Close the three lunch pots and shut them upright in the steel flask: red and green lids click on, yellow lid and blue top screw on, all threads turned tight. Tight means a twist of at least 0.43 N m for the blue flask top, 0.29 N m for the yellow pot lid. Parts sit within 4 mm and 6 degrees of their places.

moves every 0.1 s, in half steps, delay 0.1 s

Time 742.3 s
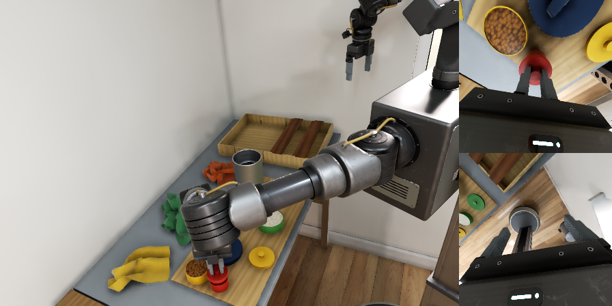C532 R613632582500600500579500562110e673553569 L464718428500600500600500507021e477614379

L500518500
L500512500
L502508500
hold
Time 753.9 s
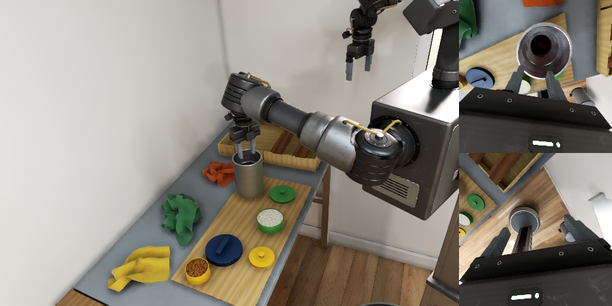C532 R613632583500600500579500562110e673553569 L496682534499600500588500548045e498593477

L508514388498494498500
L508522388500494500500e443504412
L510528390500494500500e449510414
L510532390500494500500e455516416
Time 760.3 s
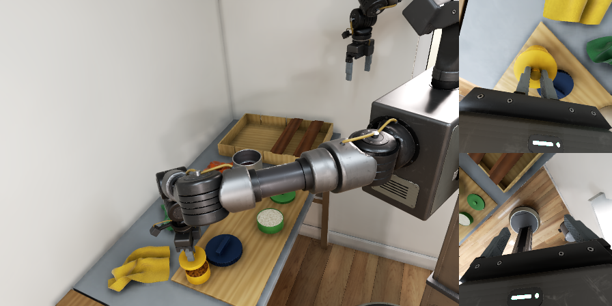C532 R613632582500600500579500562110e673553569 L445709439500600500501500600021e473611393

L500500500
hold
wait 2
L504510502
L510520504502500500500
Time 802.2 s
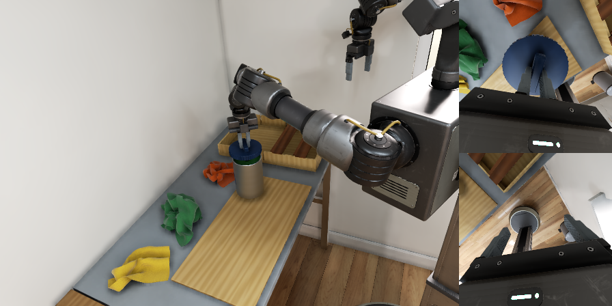C532 R613632582500600500579500562110e673553569 L495679544500600500599500513017e506594485

L502522498
L500518500
L500516498
L500510498
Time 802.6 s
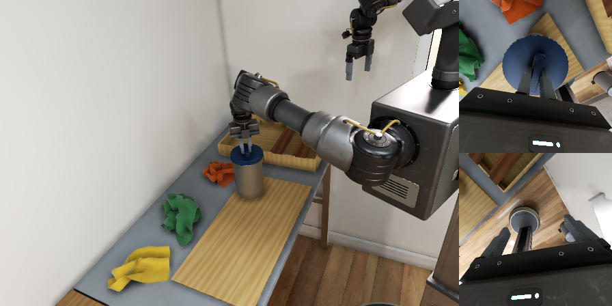C532 R613632583500600500579500562110e673553569 L495684543500600500599500513017e505597485

hold
L500500500
hold
hold
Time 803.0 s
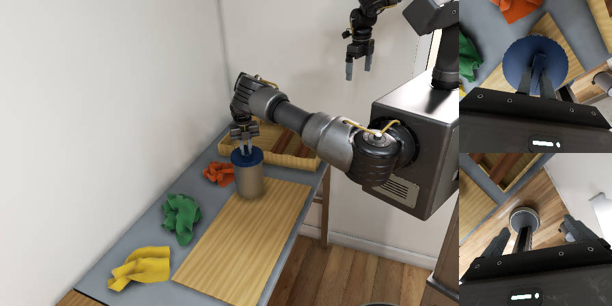C532 R613632582500600500579500562110e673553569 L495686543500600500599500513017e505598485

hold
L500510500
L500520500500506500500
L502518498500530500500
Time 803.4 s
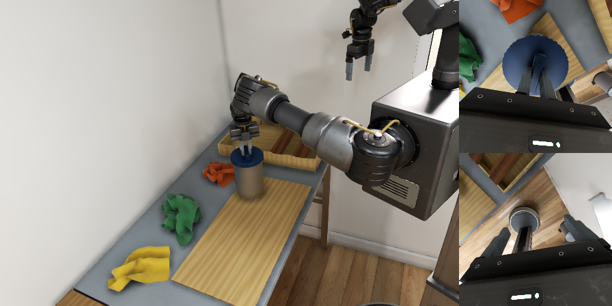C532 R613632582500600500579500562110e673553569 L495687543500600500599500513017e505598485

L502508498500562500500
L500510498500592500500
L500510498500612500500
L500510498500620500500e500498500
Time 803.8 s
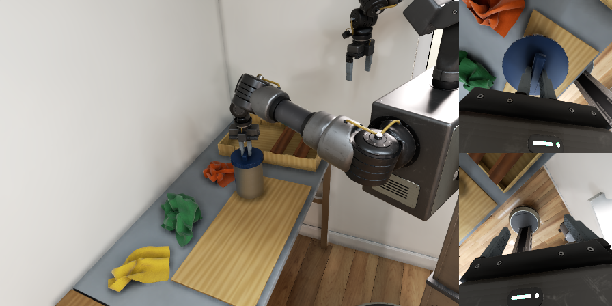C532 R613632582500600500579500562110e673553569 L495687543500600500594500466017e505597485

L500510498500622500500e496506498
L500510498500624500500e496508498
L500510498500624500500e498500498
L500510498500624500500e498500498
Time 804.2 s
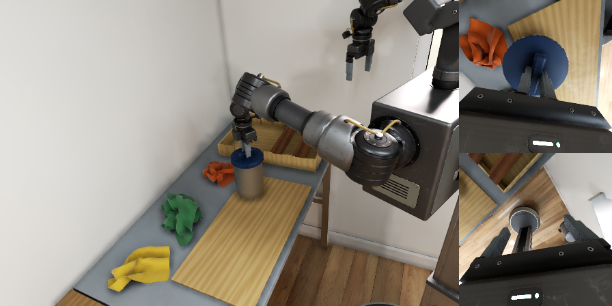C532 R613632582500600500579500562110e673553569 L495687543500600500538500407017e506596485

L500510498500622500500e498506500
L500510498500622500500e498508500
L500510498500622500500e498508500
L500510498500624500500e498508500
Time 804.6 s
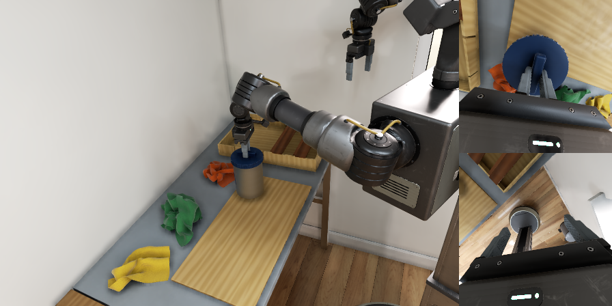C532 R613632582500600500579500562110e673553569 L495688543500600500456500410017e505596485

L498510498500622500500e498506500
L498510498500624500500e500500500
L500510498500624500500e502500502
L500510500500624500500e500504500
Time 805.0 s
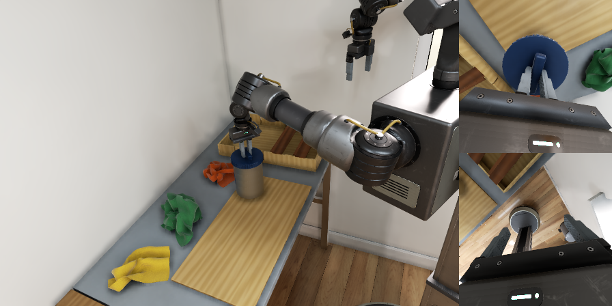C532 R613632582500600500579500562110e673553569 L495688543500600500404500473017e505596485

L500510500500622500500e498508500
L500510500500624500500e498508500
L500510500500622500500e498508500
L500508500500608500500e498508500
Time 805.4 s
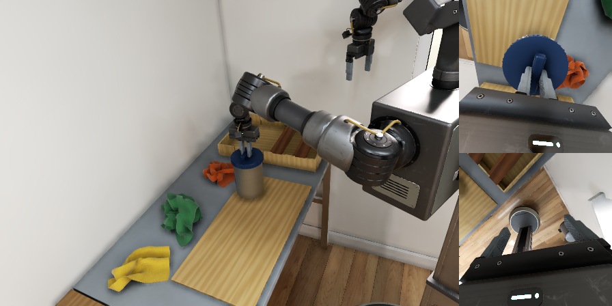C532 R613632582500600500579500562110e673553569 L495688543500600500416500554017e506596485

L500508500500586500500e500502500
L500508500500552500500e500502500
L500508500500522500500
hold
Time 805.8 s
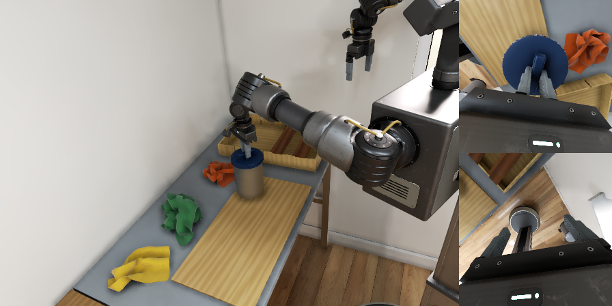C532 R613632582500600500579500562110e673553569 L495688543500600500452500588017e506596485

hold
L500504500500502500540
L500500500500502500540
L500500500500500500540
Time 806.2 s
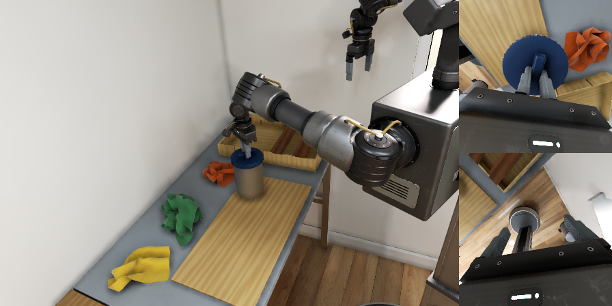C532 R613632582500600500579500562110e673553569 L495688543500600500453500589024e506596485

L500500500500494500540
L500500498500470500540
L500498498500440500539
L500500500500410500500
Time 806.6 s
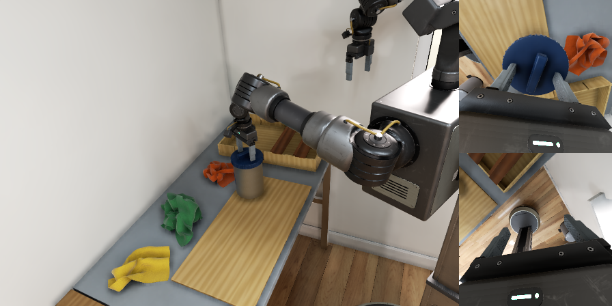C532 R613632582500600500579500562110e673553569 L495688543500600500442500581083e505596485

L500500500500392500500
L500500500500384500500
L500500498500380500500e498516500
L500500498500380500500e500502500
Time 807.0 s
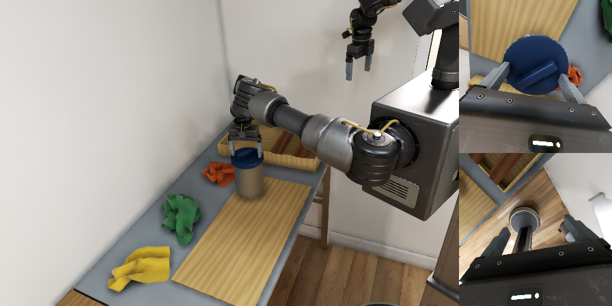C532 R613632582500600500579500562110e673553569 L495688543500600500402500520100e504601485

L500500498500380500500e504494502
L502500500500382500500
L502498500500380500500e502504502
L500500500500380500500e502498502
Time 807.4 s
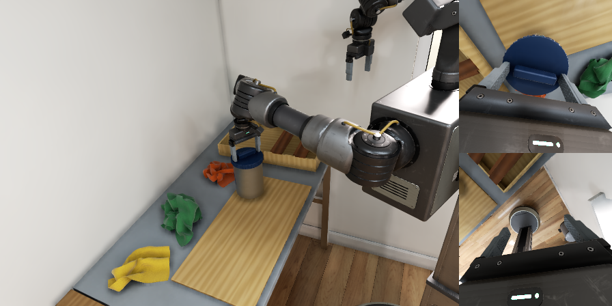C532 R613632582500600500579500562110e673553569 L496688543500600500419500441100e504601485

L498500500500380500500e500496500
L500500500500380500500e500502500
L500500498500382500500e500504500
L500500498500382500500e500500500
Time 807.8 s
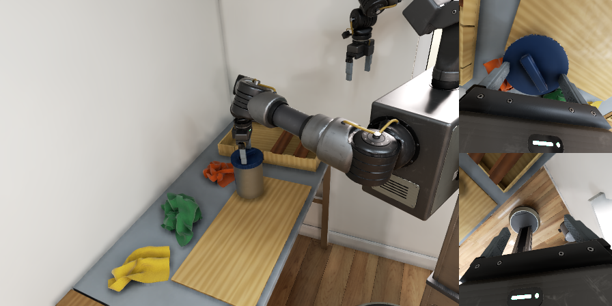C532 R613632582500600500579500562110e673553569 L495688543500600500490500401100e504601485

L500500500500382500500e500498500
L500500500500380500500e500500500
L500500500500380500500e500502500
L500500500500380500500e500498500
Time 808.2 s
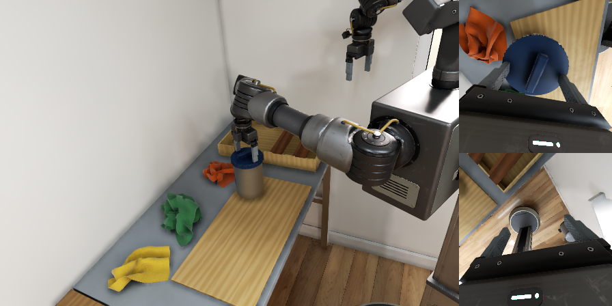C532 R613632582500600500579500562110e673553569 L495688543500600500566500425100e504601485

L500500500500380500500e500498500
L502498500500382500500e500500500
L500500498500382500500e500502500
L500500500500396500500e500500500
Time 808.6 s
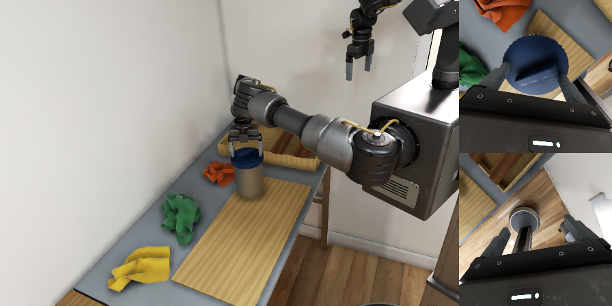C532 R613632582500600500579500562110e673553569 L495688543500600500600500498100e504601485

L500500500500416500460
L500500500500450500460
L500500498500480498460e500500500
L500500498500498500460
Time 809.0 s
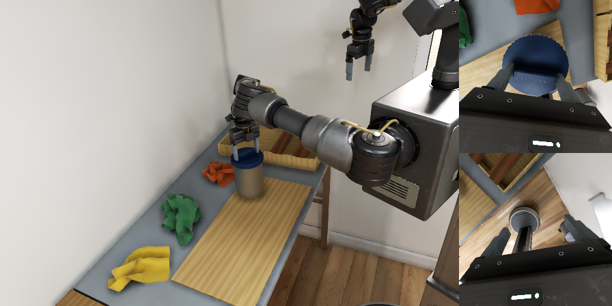C532 R613632582500600500579500562110e673553569 L495688543500600500588500547081e504602485

L500500500500506500490
L500504500500532500490
L500508500500566500490
L500510500500598500500
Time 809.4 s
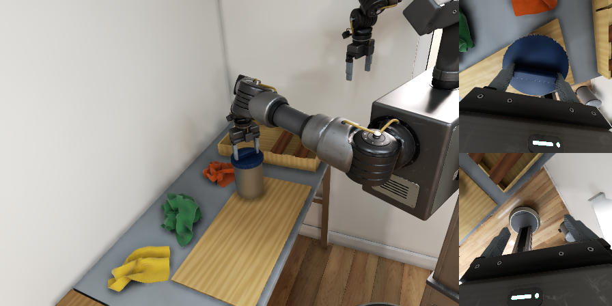C532 R613632582500600500579500562110e673553569 L495688543500600500594500535080e504601485

L500510500500616500500e504478500
L500510500500626500500e504480500
L500510498500628500500e502490500
L500510498498628500500e500502500
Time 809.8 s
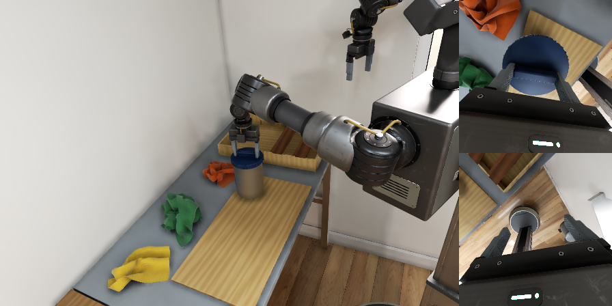C532 R613632582500600500579500562110e673553569 L495688543500600500590500457080e505597485

L500510498498628500500e500508502
L500510498498628500500e500508502
L500510498498628500500e502504502
L500510498498628500500e502504502
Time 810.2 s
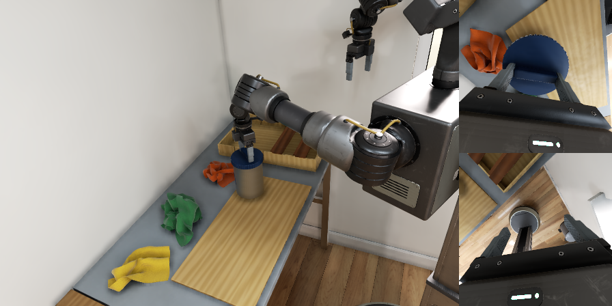C532 R613632582500600500579500562110e673553569 L495688543500600500525500403080e505597485

L500510498498628500500e502504502
L500510498500628500500e500508502
L500510498500626500500e500508502
L500510498500626502500e502502502
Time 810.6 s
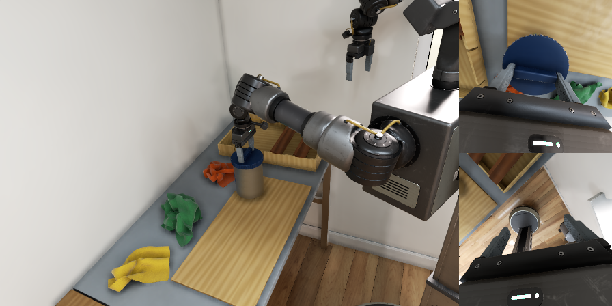C532 R613632582500600500579500562110e673553569 L495688543500600500441501419080e505597485

L500512498500628502500e502502502
L500516498500628500500e500510502
L500522498500628500500e502512504
L500528498500630502500e502516504
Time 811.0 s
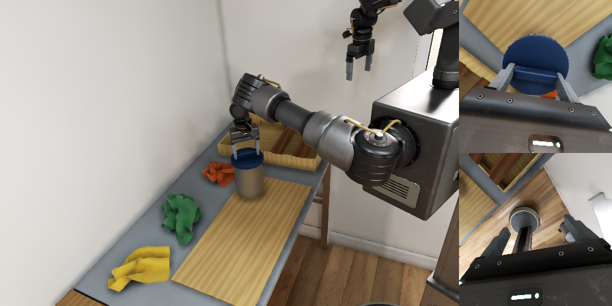C532 R613632582500600500579500562110e673553569 L495689543501600500400501493080e505597485

L500534498500630502500e498524502
L500534498498628500500e500522504
L500534498498626500500e496518500
L500534498498612500500e500514502
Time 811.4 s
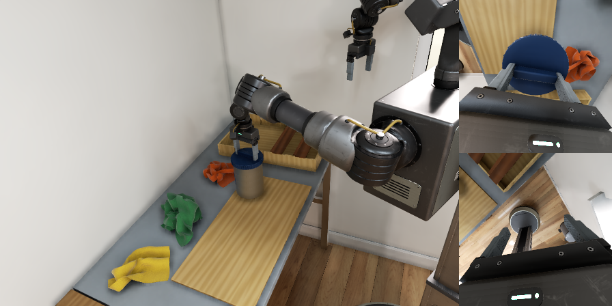C532 R614632582500600500579500562110e673553569 L495689543500600500431500573080e506598486

L500534498498590500500e500512502
L500534498500556500500e498510500
hold
hold
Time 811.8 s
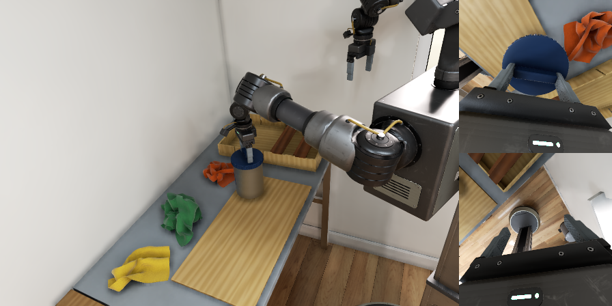C532 R614632582500600500579500562110e673553569 L495689543500600500475500597080e506597486

hold
L500516498500506500516
L500502498
L500500498
L500498498
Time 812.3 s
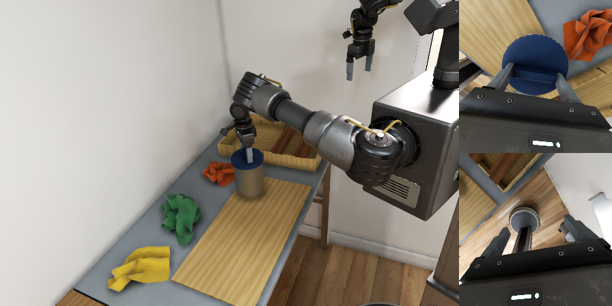C532 R613632582500600500579500562110e673553569 L495689543500600500476500597091e506596485

L500488498
L500474500500502500500
L500454500
L500440502
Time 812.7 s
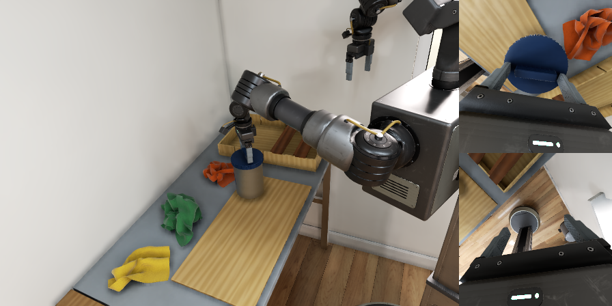C532 R613632582500600500579500562110e673553569 L495686543500600500477500597096e506594485

L500428500
L502424498
L502432498
L500444500
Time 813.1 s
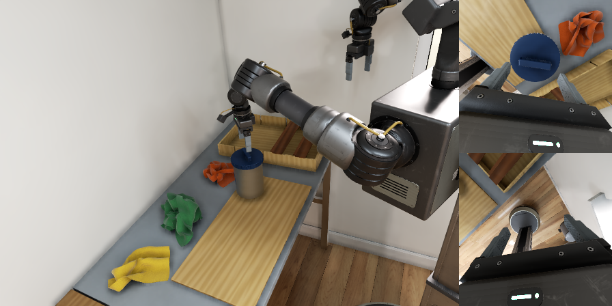C532 R613632582500600500579500562110e673553569 L495673543500600500478500598096e507585483

L500462500
L500476500
hold
L498496500
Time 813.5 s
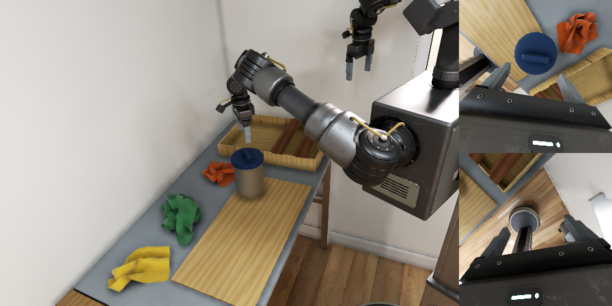C532 R613632582500600500579500562110e673553569 L495664543500600500478500598096e508580482

hold
hold
hold
hold
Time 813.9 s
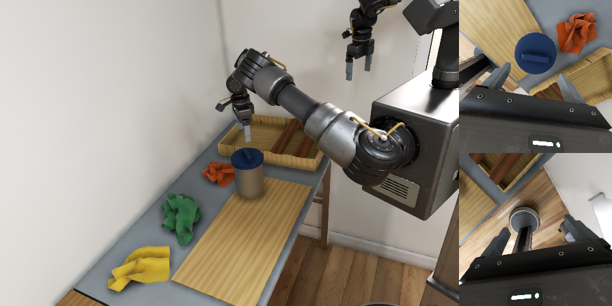C532 R613632582500600500579500562110e673553569 L495664543500600500478500598096e509579482

hold
hold
hold
hold
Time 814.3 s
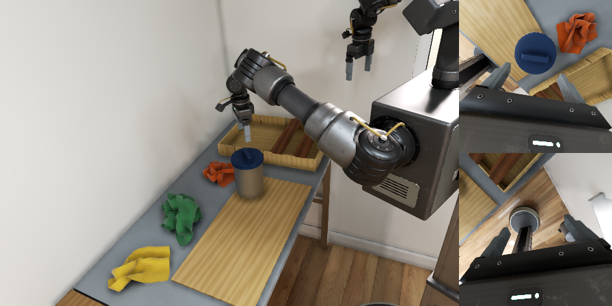C532 R613632582500600500579500562110e673553569 L495664543500600500478500598096e509579482

done
